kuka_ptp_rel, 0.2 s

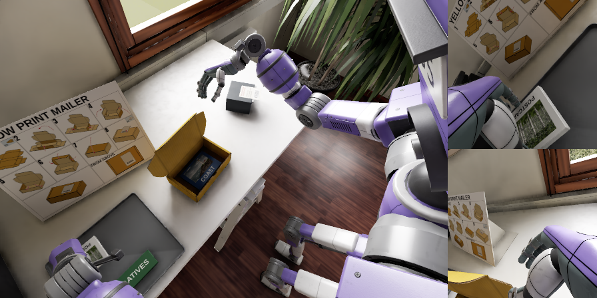R joints 70 24 -1 82 61 -86 33, 623 -186 937, -11 77 -62, 97 -4 -22, 42, tips 15 19 124, 21 75 125, 4 75 125, -13 75 121. L joints 69 45 -29 71 41 -57 -9, 642 417 797, 6 29 -96, -98 21 0, 52, tips 15 -1 125, 15 -93 126, 6 -44 63, -10 -42 56. Torso joints 379. Base. Camera 302 250 1464, 26 -46 -85, -85 -53 3

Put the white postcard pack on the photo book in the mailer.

R: PTP_REL {A1 0.05, A2 -0.02, A3 -0.02, A4 -0.09, A5 -0.02, A6 0.02, A7 -0.03}
R: GRIP(41.7)
L: PTP_REL {A1 -1.37, A2 0.96, A3 0.36, A4 10.54, A5 -4.00, A6 -6.82, A7 8.31}
L: GRIP(36.7)
